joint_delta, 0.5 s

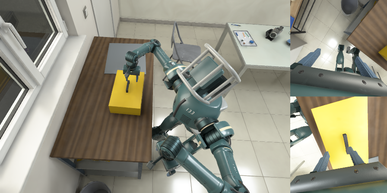R joints 85 89 -62 127 -76 108 -24, 303 -371 222, 1 0 -100, 90 -43 1, 60. L joints 134 56 -101 115 -57 103 -120, 348 231 323, 0 0 -100, 0 -100 0, 110. Torso joints 349. Base. Camera 526 363 1107, -24 -52 -82, -93 36 4

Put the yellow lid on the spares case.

R501495502502499506506500 B500500500
